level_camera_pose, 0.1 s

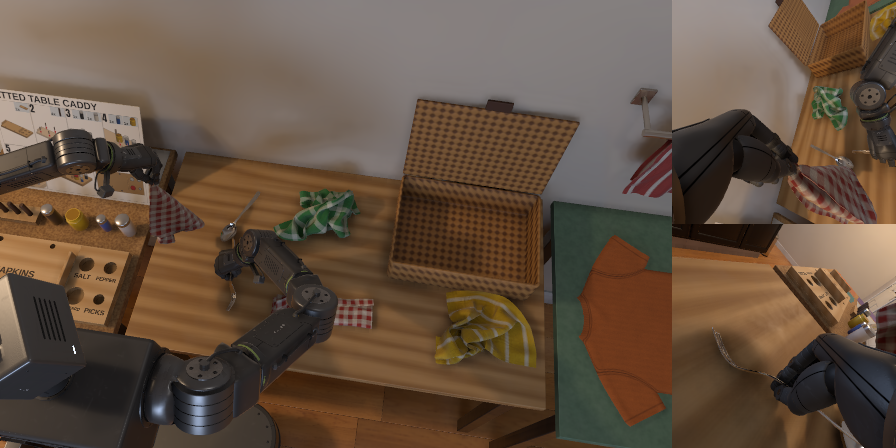R -274 1399 550, 0 100 0, -100 0 -7, 0, tips 11 38 102, 16 42 105, 3 43 103, -10 37 101, -23 41 91. L -393 1039 634, 0 100 1, -81 0 -59, 0, tips 12 -37 105, 18 -44 106, 3 -43 106, -10 -38 102, -23 -40 92. Base. Camera 1420, 1 89 45, 100 -1 0
R432850388500600500400500493000t500500500i500500500m500500500r500500500l500500500 L402760409500600501419500441000t500500500i500500500m500500500r500500500l500500500 B500500500

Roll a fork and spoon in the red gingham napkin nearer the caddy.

R434844388499600500400500496000t504513494i500489495m500498499 L402760408500600500419500441000t506465479i497523489m501512494r500499500
